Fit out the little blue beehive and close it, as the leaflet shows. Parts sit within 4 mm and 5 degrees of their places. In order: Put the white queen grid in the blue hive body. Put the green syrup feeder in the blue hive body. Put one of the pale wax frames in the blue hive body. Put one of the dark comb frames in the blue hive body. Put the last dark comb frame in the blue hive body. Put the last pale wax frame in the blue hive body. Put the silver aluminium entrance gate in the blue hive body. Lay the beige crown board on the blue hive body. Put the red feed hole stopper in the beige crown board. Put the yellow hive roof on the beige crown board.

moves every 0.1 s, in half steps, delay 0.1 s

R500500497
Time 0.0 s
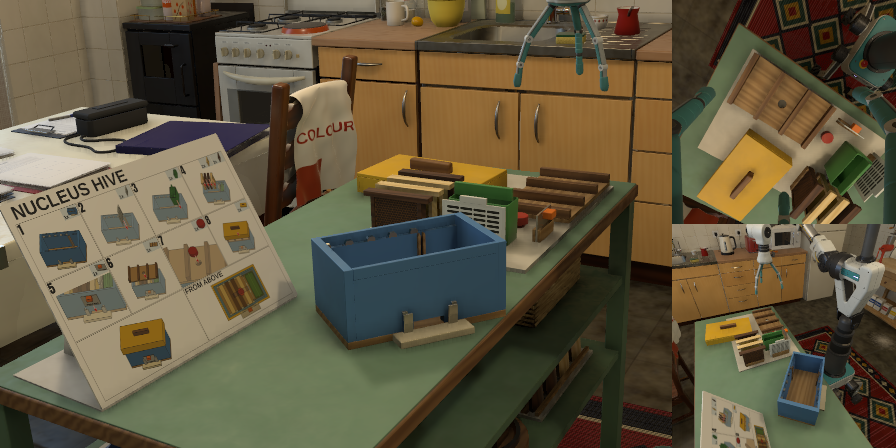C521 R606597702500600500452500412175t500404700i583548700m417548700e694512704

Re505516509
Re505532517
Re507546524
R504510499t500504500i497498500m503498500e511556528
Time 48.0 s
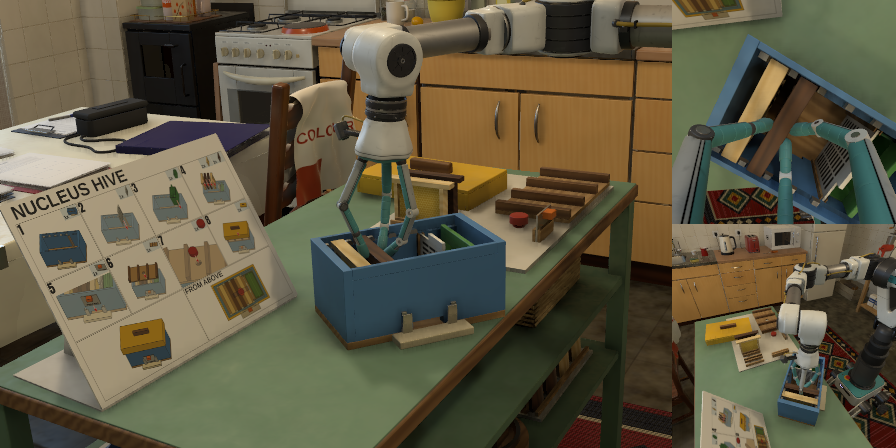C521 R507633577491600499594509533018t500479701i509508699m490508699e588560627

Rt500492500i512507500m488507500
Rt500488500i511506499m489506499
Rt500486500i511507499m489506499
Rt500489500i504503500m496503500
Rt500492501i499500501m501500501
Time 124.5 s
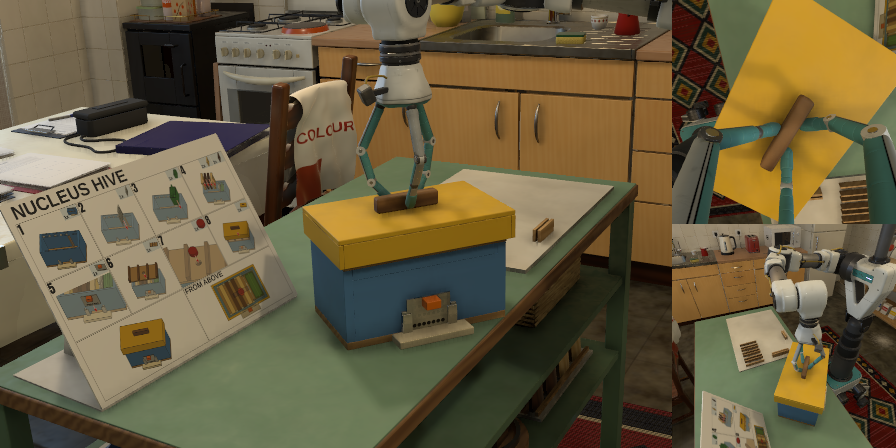C521 R518615581501600495468505595027t500489700i521515697m481515696e575544653

R503522497
R501514499
hold
R500502497
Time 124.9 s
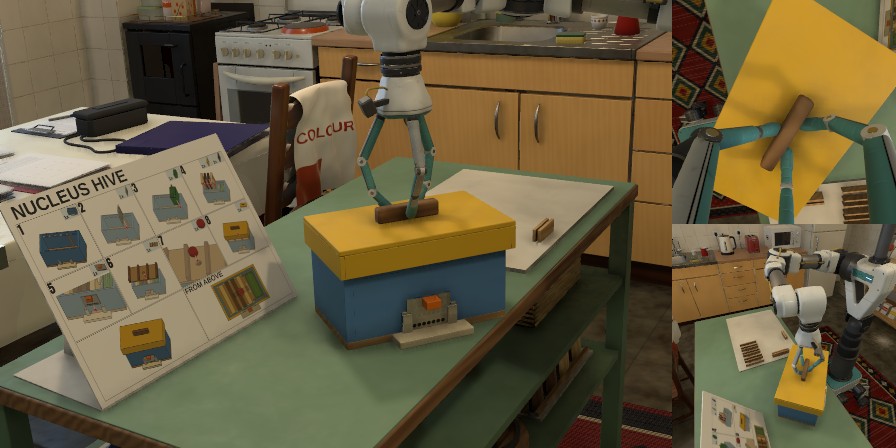C521 R519619581501600495468505594027t500489700i521515697m481515696e575546653

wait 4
R500502497
hold
hold
Rt500488500i512507500m486508500
Rt500489499i514508500
Rt500489499i514509499m487509499
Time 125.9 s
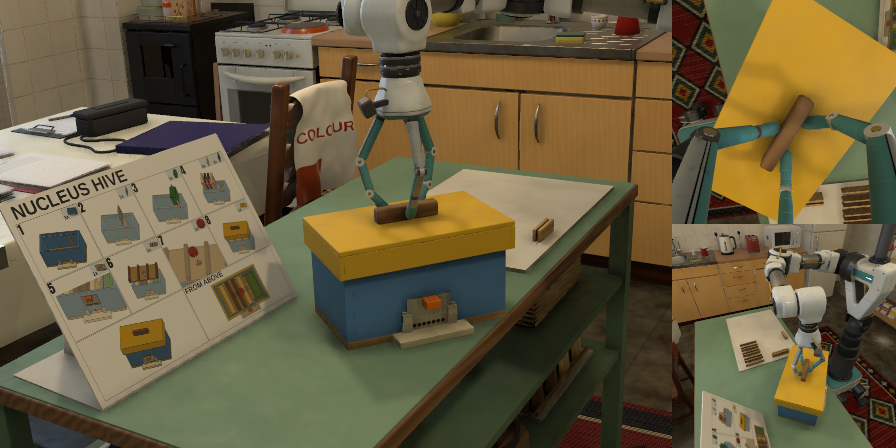C521 R518619581501600495468505594041t500485699i528517697m473518696e575546653

R500504497t500497500i504502501m496502501
Rt500503501i497497502m501497502
Rt500504501i495495503m503495503
Ri496497502m503496502
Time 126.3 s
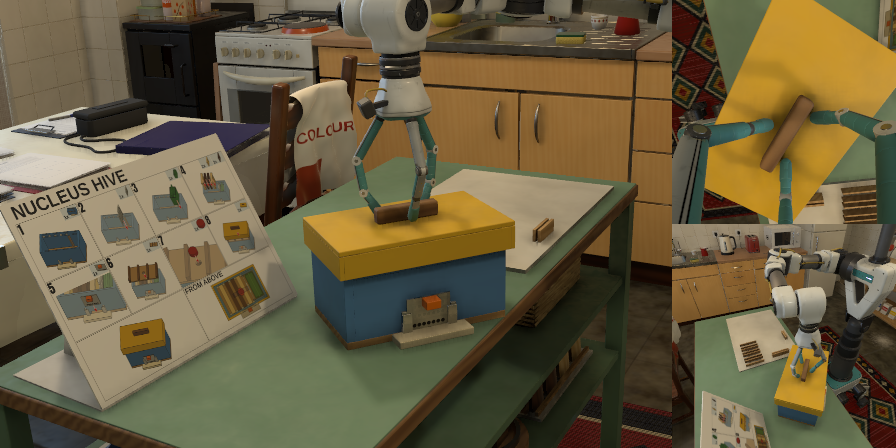C521 R518619581501600495468505594053t500480699i534521698m467521698e575546653

R503500497t500501500i498498501
hold
hold
hold
R500474497t500488500i495497500m505497500
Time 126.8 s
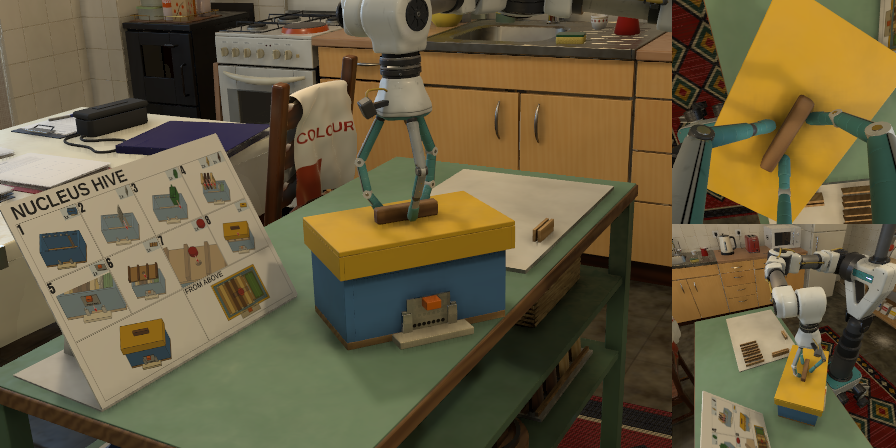C521 R518619581501600495468505594047t500482700i531518699m469518699e575546653

R501448499t500483500i500500501m500499500
R508420503t500481500i506503500m494503500
R521414513t500483500i512507500m488506500
R539416529t500483500i514508500m486508501
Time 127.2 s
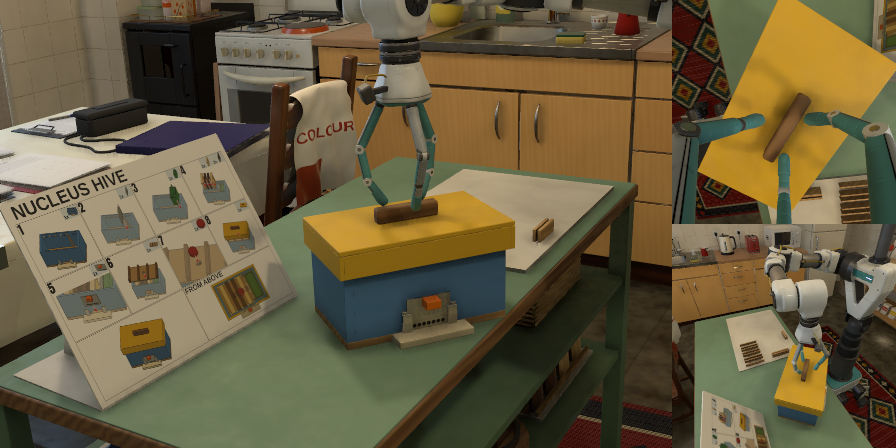C521 R519612581501600495468505594059t500464700i531518700m469518699e575543653

R557426545t500484500i515509500m485509500
R574440559t500486500i513507500m487508500
R584454569
R588462574
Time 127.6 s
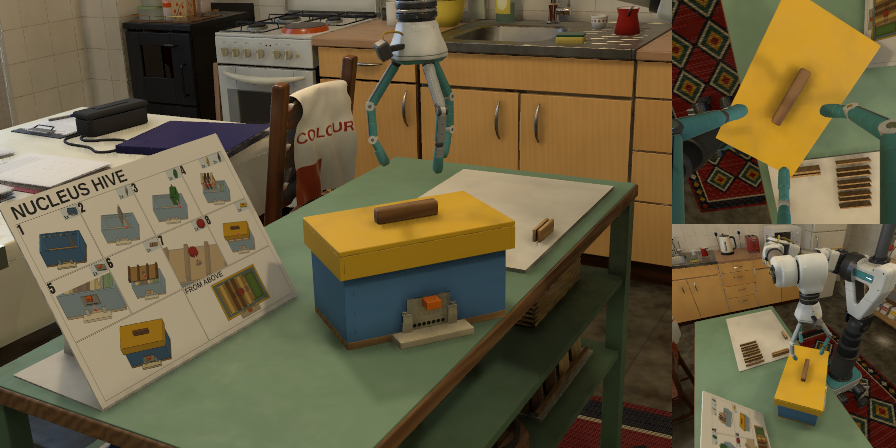C521 R526599588501600495468505594103t500442700i550529700m450529700e581536661

R586468572m499500500
R575474561
R559480546
R536488526
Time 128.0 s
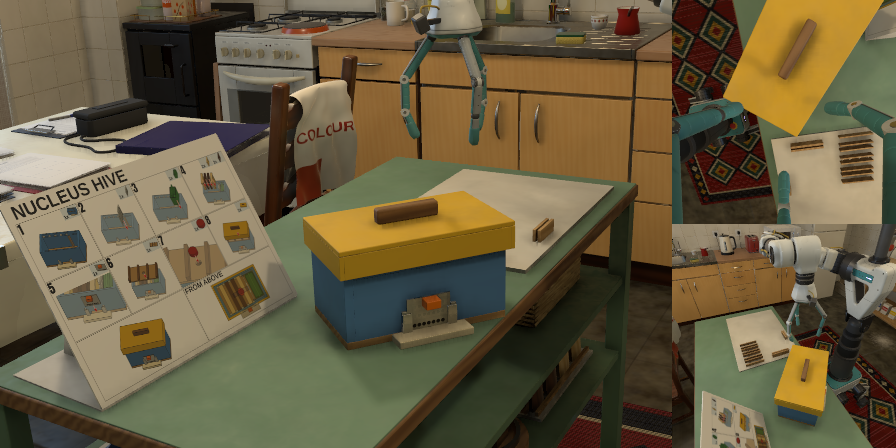C521 R540593600500600495468505594110t500439700i553530700m447531700e592534675

hold
hold
hold
hold
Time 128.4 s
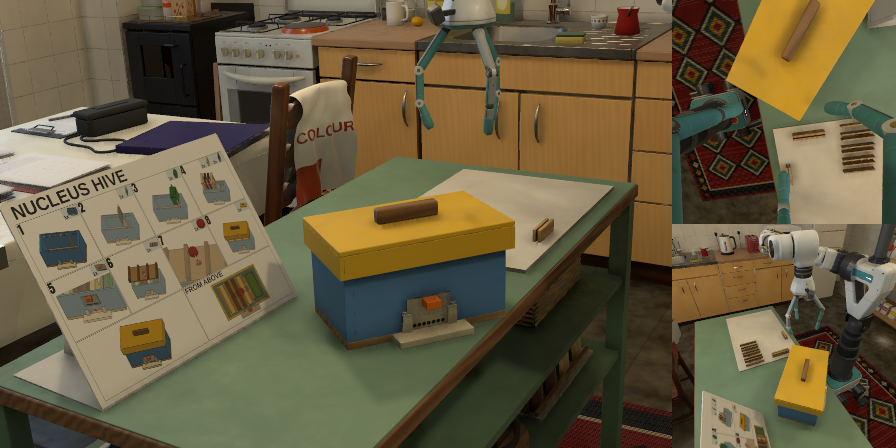C521 R545591604501600495468505594110t500439700i553530700m447530700e595533678

hold
hold
hold
hold
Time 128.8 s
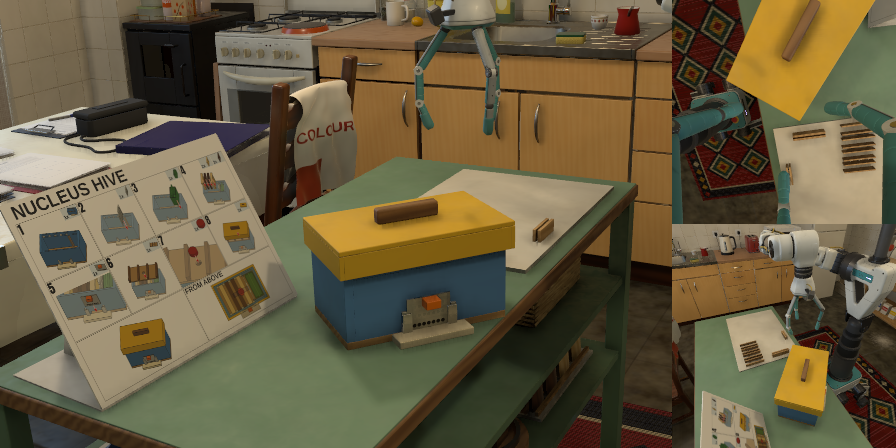C521 R545591604501600495468505594110t500439700i553530700m447530700e595533678

hold
hold
hold
hold
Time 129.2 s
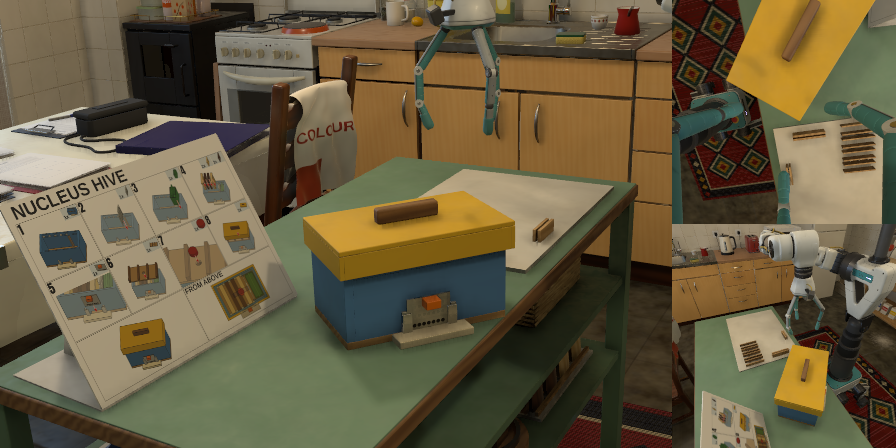C521 R545591604501600495468505594110t500439700i553530700m447530700e595533678

done
